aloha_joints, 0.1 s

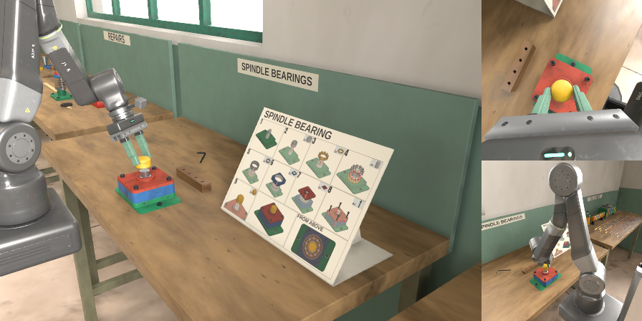R joints -26 25 127 -44 34 124, 395 17 119, 20 -33 -92, -86 -52 0, 43. Torso joints 536. Base. Camera -35 -1132 576, 52 77 -37, 83 -56 -2
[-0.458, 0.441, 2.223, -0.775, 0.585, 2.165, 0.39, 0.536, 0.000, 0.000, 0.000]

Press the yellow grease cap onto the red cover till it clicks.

[-0.459, 0.441, 2.219, -0.770, 0.589, 2.161, 0.30, 0.536, 0.000, 0.000, 0.000]
